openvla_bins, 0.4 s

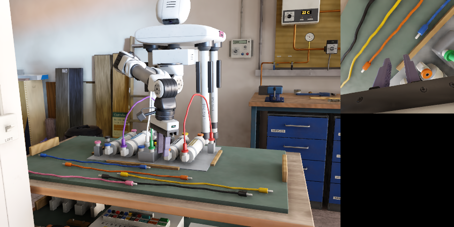R -26 132 1097, -5 97 25, -56 -24 79, 26. Base. Camera 429, -2 -98 -18

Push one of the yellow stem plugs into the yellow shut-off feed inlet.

112 135 124 109 160 174 61 128 128 128
